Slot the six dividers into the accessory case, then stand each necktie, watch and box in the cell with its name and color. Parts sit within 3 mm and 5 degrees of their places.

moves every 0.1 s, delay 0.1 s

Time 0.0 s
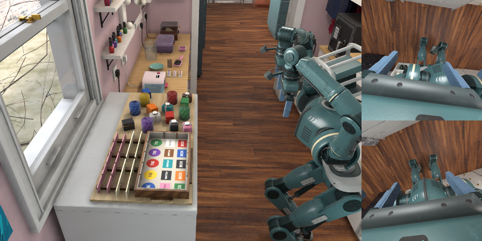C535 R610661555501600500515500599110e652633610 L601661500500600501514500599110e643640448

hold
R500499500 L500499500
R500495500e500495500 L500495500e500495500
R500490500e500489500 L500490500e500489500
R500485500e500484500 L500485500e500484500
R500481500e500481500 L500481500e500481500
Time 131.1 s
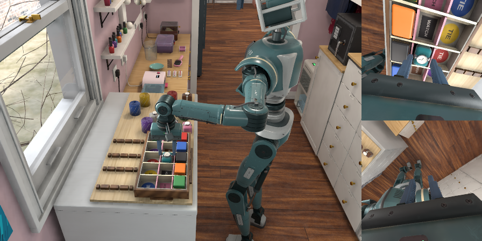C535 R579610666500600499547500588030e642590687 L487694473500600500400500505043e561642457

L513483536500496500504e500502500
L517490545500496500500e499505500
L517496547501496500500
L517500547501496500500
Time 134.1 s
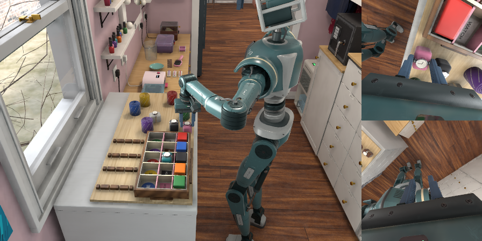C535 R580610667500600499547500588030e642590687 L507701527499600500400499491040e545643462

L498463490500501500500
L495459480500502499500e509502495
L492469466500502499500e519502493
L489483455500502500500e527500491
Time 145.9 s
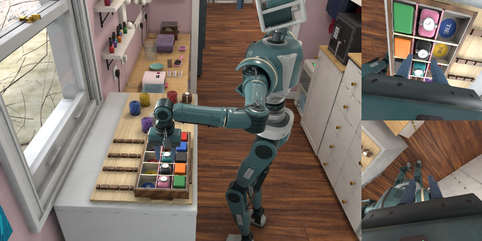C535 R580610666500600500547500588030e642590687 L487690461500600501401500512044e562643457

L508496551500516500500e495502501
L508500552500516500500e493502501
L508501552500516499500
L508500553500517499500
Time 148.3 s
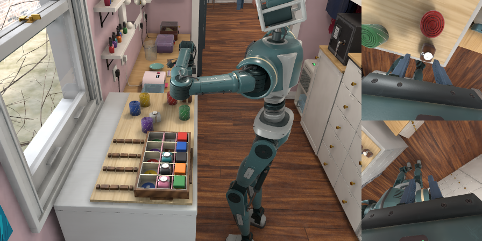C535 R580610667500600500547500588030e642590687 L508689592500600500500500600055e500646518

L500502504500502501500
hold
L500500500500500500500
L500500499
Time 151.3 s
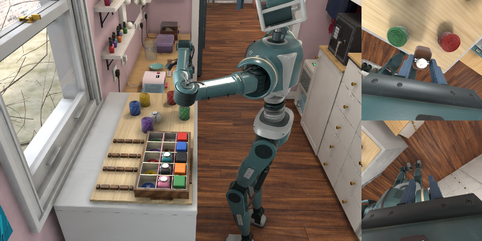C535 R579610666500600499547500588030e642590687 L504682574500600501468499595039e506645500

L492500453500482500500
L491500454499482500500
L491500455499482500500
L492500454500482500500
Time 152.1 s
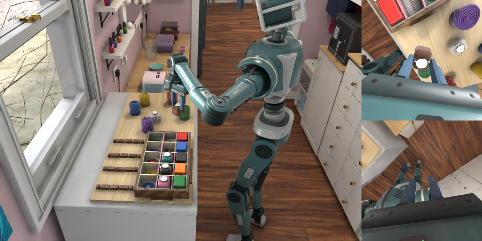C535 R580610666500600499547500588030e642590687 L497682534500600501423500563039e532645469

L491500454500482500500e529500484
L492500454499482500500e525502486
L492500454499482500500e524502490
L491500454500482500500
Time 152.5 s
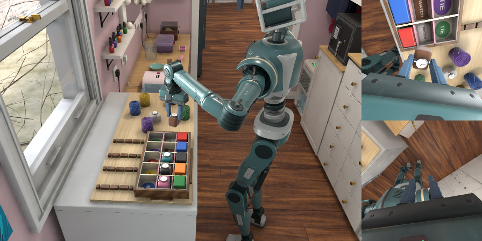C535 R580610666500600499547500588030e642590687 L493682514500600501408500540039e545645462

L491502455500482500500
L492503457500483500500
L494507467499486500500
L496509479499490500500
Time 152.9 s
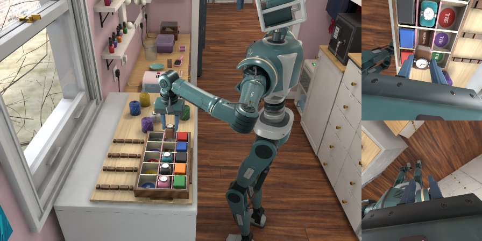C535 R580610666500600499547500588030e642590687 L489683494500600501401500514039e554644459

L498506490
L500502497500498500500
hold
hold
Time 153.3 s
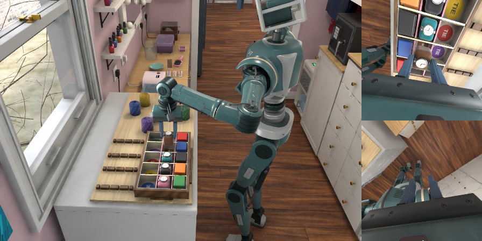C535 R579610667500600499547500588030e642590687 L488685488500600500400500505039e556644458

L499511501500501500500
L497522502499501499500
L498526501
L499524501500500500500e501503499
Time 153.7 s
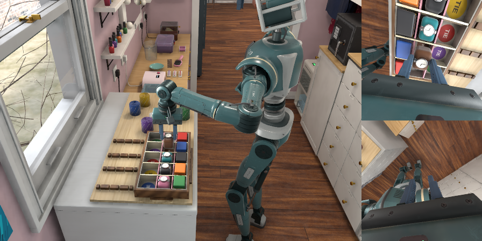C535 R580610667500600499547500588030e642590687 L487690489501600500400501505039e556644458

L500518500
L500512500
L500506500
L500502500500500500510
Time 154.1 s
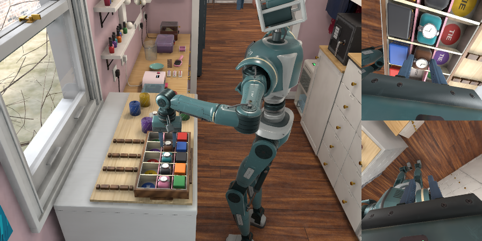C535 R580610666500600499547500588030e642590687 L487699489501600500400501505039e556644458

L500500500500500500504
L501499500
L500496500
L500491500
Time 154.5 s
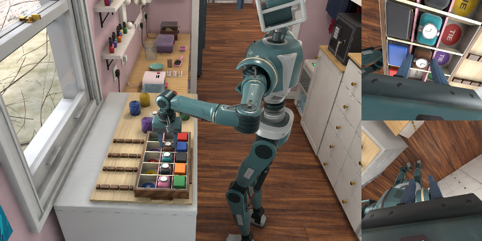C535 R580610667500600499547500588030e642590687 L487699489501600500400501505043e556644458

L500484501500502500500
L499479503500504500500
L496480512500510500500
L493484522500515500511
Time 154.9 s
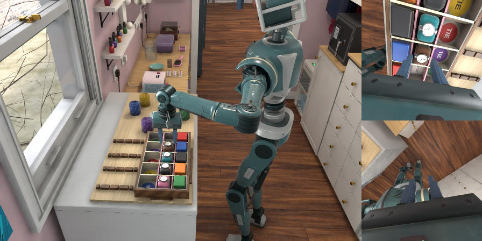C535 R580610666500600499547500588030e642590687 L487693489501600500400501508043e555644458

L492490528500518500500
L491495530500518500500
L492498531500518500500
L491499530500518500500
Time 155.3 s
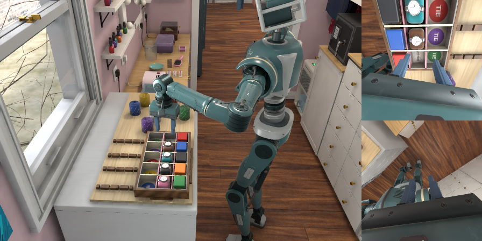C535 R580610667500600499547500588030e642590687 L484688500501600500405501532054e547645461

L491500531500518500500
L491500530500517500500
L491500531500518500500
L491500531501518500500
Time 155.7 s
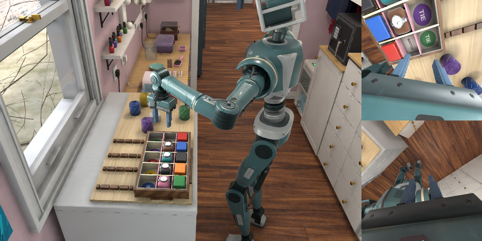C535 R580610667500600500547500588030e642590687 L480688514501600499417501556054e537645466

L491500530501518501500
L491500530500518501500
L491500530500517500500
L491501531500517500500e478498519
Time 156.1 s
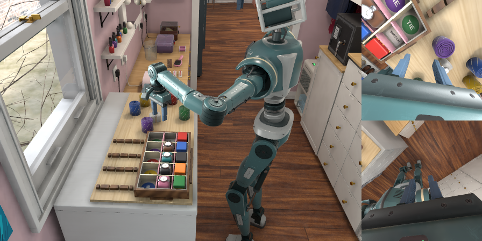C535 R580610666500600500547500588030e642590687 L477688527500600499435500576054e527646473

L491501531500518500500e479498519
L491501531501518500500e480499520
L491503530501517500500e481502521
L491504528500516501500e483502520
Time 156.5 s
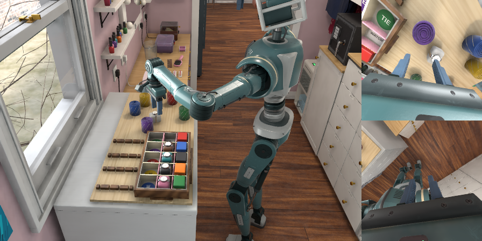C535 R580610667500600500547500588030e642590687 L473688540500600500458501591054e518646481

L493506520500513501500e488501515
L496506513500510500500
L499504506
hold
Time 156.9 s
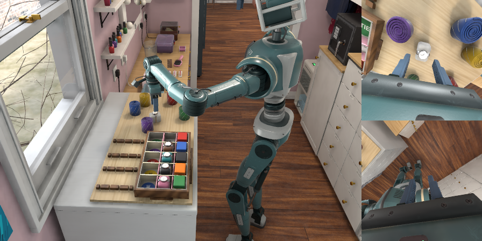C535 R580610667500600499547500588030e642590687 L470690550500600500477500597054e513646488

hold
hold
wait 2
L500500499
hold
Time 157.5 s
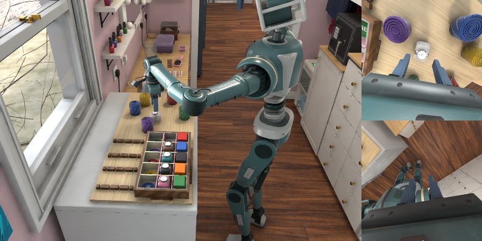C535 R580610667500600499547500588030e642590687 L470691550500600500478500597054e512647489

hold
hold
L499513500501500500500
L498525500
L498526500
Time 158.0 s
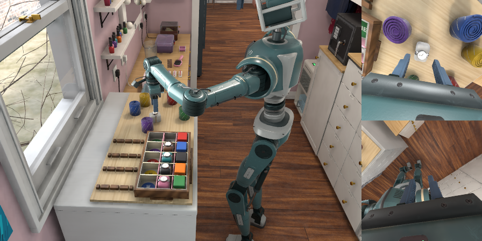C535 R580610667500600499547500588030e642590687 L470692550500600500478500597054e513647488

L499518500
L500509500
hold
L500500500
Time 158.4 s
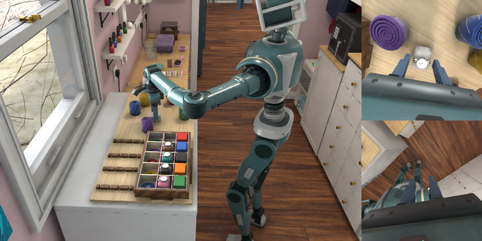C535 R580610667500600499547500588030e642590687 L469701550500600500478500597054e513650488

L500500501500500500481
hold
L500500500
hold
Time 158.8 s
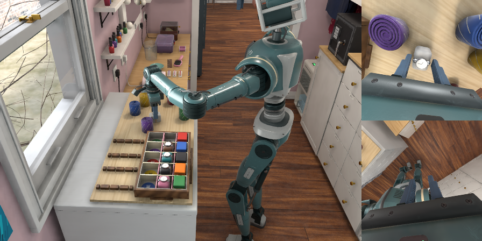C535 R580610667500600499547500588030e642590687 L469701550500600500478500597044e513650488

hold
hold
L500498500500500500495
L500487500
L500474500500499500500
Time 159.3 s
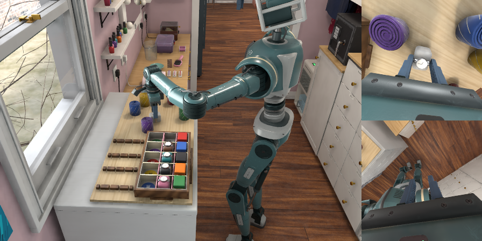C535 R579610667500600499547500588030e642590687 L470700550500600500478500597040e513650488

L501470498500493500500
L503472494500486500500
L505475489500483500500
L507480484500482500500
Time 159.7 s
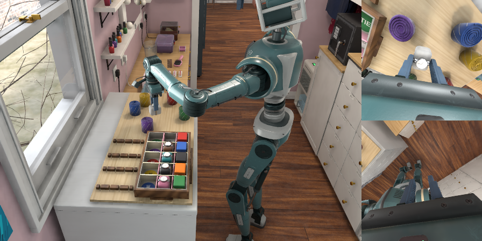C535 R579610667500600499547500588030e642590687 L470688548500600501465499594040e513647487

L509486479500481500500
L510491476500481499500
L511495476500482499500
L511497475500482500500
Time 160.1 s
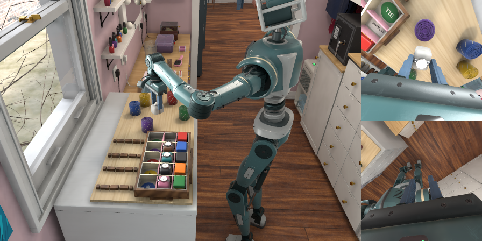C535 R580610666500600499547500588030e642590687 L474683539500600501440499580040e518645481

L511499475500482500500
L511500475500482499500
L511500475499482499500
L510500475499482500500
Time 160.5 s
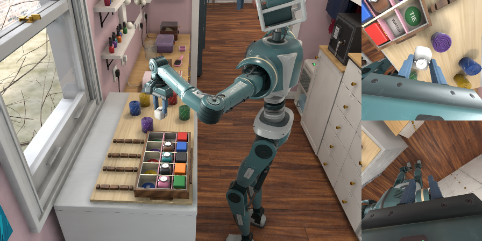C535 R580610666500600499547500588030e642590687 L479682528500600501421500561040e526645473

L510500475500482500500
L511500474500481500500
L511500475500482500500
L511501475500482500500
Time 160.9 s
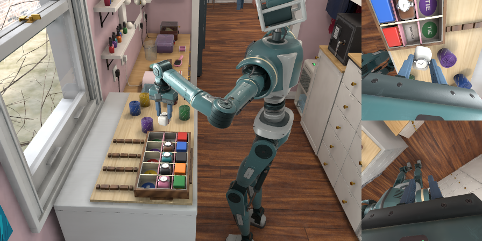C535 R580610666500600499547500588030e642590687 L483682517500600500407500537040e536645467

L511502476500482499500
L510504477500483499500e520502490
L507506483500486500500e516503492
L504507489500490500500e510501496
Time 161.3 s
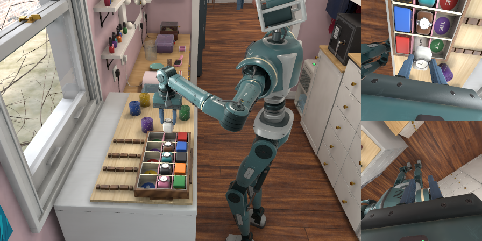C535 R580610667500600499547500588030e642590687 L487684507500600501401500512040e545645462

L502504495e505500498
hold
hold
hold
L499511501499499500500
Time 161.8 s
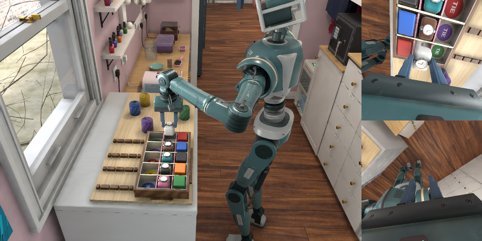C535 R580610667500600499547500588030e642590687 L488685505500600501400500505040e548645461

L499522501
L500527501499500500500
L500525500
L500520500
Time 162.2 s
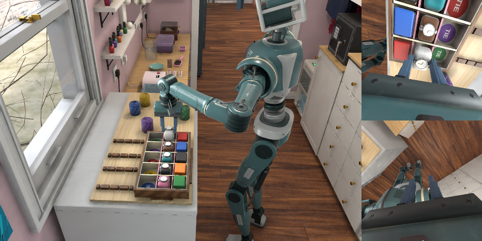C535 R579610667500600499547500588030e642590687 L488693505500600499400500505040e548645460

L500513500
L500506500
L500502500500500500510
L500500500500500500504
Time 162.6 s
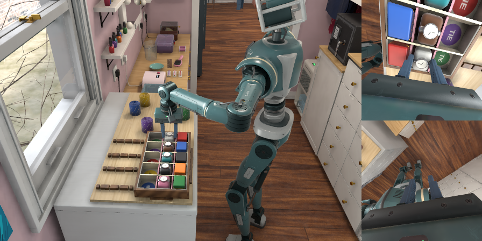C535 R579610667500600499547500588030e642590687 L488699505500600499400500505040e549645460

L500499500
L500496500
L500491500
L499483501
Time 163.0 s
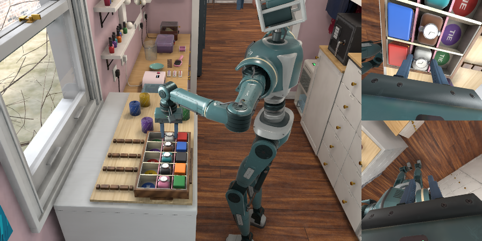C535 R580610667500600499547500588030e642590687 L488699505500600499400500505044e549645460

L496476504
L484477515
L472484527500500500525
L465492534
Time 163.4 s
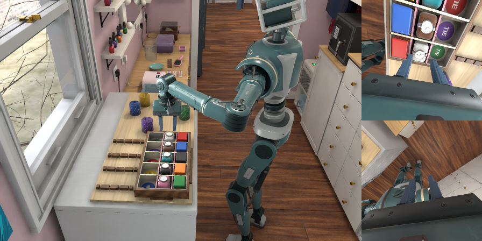C535 R580610666500600500547500588030e642590687 L485690508500600499400500505044e544645462

L463497535
L464501534e460500529
L466503532e465499528
Re500500501 L473506525e475499523
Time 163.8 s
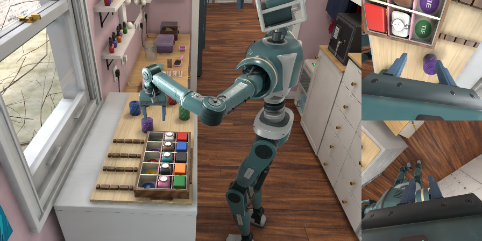C535 R579609667500600500547500588030e642590687 L470688523500600499400500505069e526646474

L483509517501500501500
L492506508
hold
hold
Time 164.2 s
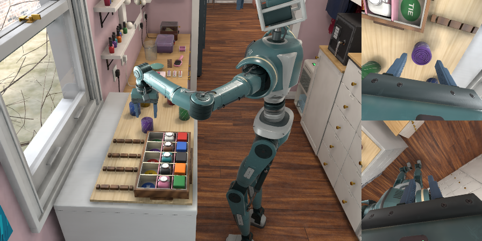C535 R579610667500600499547500588030e642590687 L462691531500600500400500505069e518646481

hold
L500507499
L501514499500500499500
L501516499
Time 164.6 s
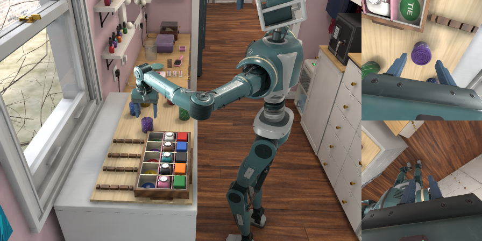C535 R580610667500600499547500588030e642590687 L462692531499600500400499505069e519646481

L500514500
L500510500
hold
hold
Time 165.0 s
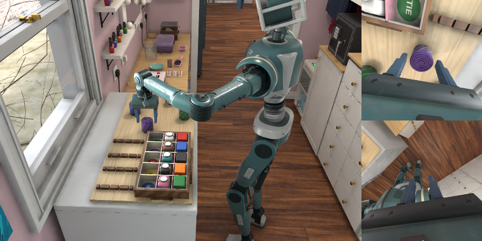C535 R580610667500600499547500588030e642590687 L462698530500600500400500505069e519648481

L500500500500500500481
hold
hold
hold
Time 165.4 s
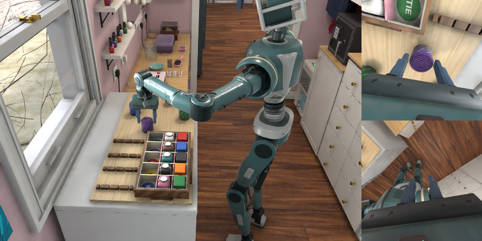C535 R580610667500600499547500588030e642590687 L462698530500600500400500505056e519648481

L500498500
L500487500
L500473499
L502461493
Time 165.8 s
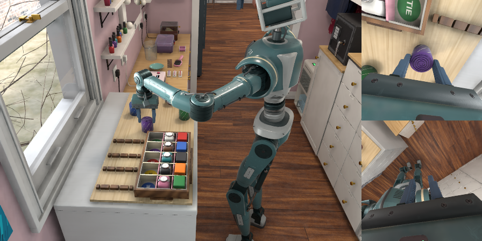C535 R579610666500600499547500588030e642590687 L462696530501600500400501505053e519647481

L505458484
L508466469
L511478457
L513490450
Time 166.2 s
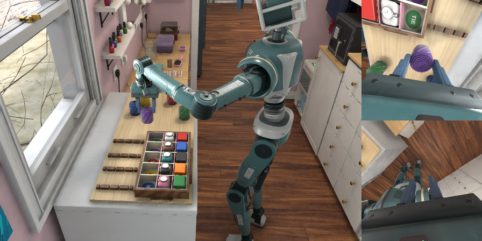C535 R580610667500600499547500588030e642590687 L464680523500600500400500505053e521644478

L514497449
L514501450
L513502452
L510504461
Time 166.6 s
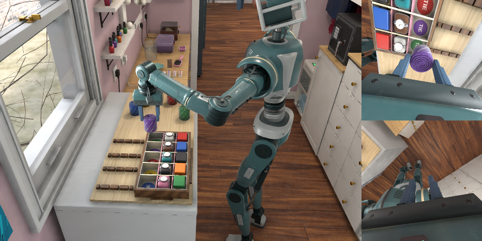C535 R580610666500600499547500588030e642590687 L470677502501600500400501505053e534644468

L507505473e516503491
L504504487e508503495
Le502502498
hold
